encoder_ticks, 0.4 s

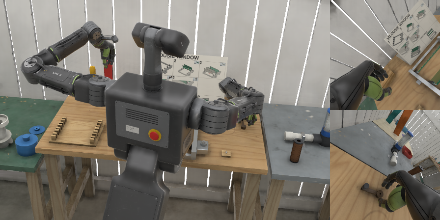R joints 76 18 -93 54 51 -94 121, 608 -246 38, 0 0 -100, 15 -99 0, 32, tips 16 24 124, 24 71 125, 6 72 125, -10 41 65, -21 39 59. L joints 84 87 -61 117 82 -79 30, 420 395 301, 0 0 -100, -100 0 0, 26, tips 15 -26 125, 21 -67 125, 4 -67 125, -13 -68 122, -28 -70 109. Torso joints 446. Base. Camera -1128 -482 1134, 80 30 -52, 37 -93 3
2908,2258,988,2664,2631,974,3429,32,16,24,124,24,71,125,6,72,125,-10,41,65,-21,39,59,3005,3043,1353,3381,2980,1153,2387,26,15,-26,125,21,-67,125,4,-67,125,-13,-68,122,-28,-70,109,446,0,0,2048

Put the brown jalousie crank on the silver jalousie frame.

2896,2249,987,2642,2625,990,3423,36,15,21,124,24,73,125,6,73,126,-10,40,66,-21,39,60,3005,3043,1353,3381,2980,1153,2387,26,15,-26,125,21,-68,125,4,-67,125,-13,-68,122,-28,-70,109,446,0,0,2048
